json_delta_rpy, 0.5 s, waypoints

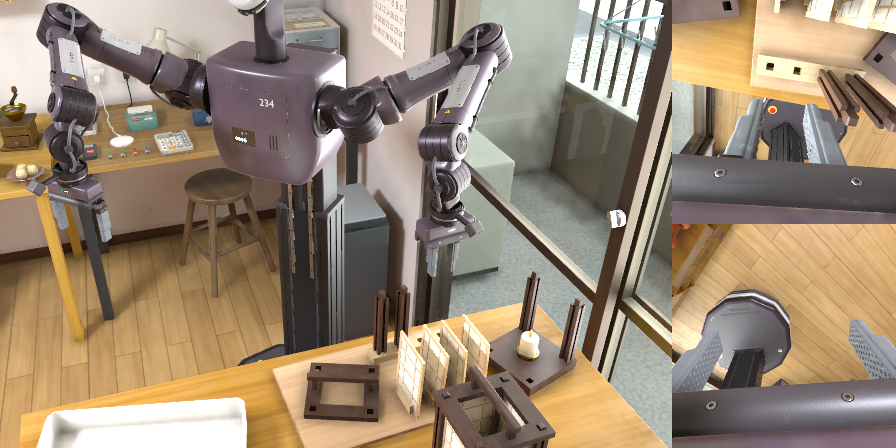R 451 -256 1077, 0 0 -100, 0 -100 0, 110. L 201 475 1033, 0 0 -100, 77 -64 0, 34. Base. Camera 1355 784 1879, -76 -37 -53, -43 90 -1

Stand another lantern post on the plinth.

{"right": {"position": {"x": 0.3, "y": 0.5, "z": -0.1}, "rotation": {"roll": 0.1, "pitch": 0.0, "yaw": 0.0}}, "left": {"position": {"x": 44.6, "y": -63.9, "z": -12.1}, "rotation": {"roll": -0.2, "pitch": -0.1, "yaw": -2.8}}, "base": {"forward": 0.0, "left": -0.2, "turn_left": 0.0}}
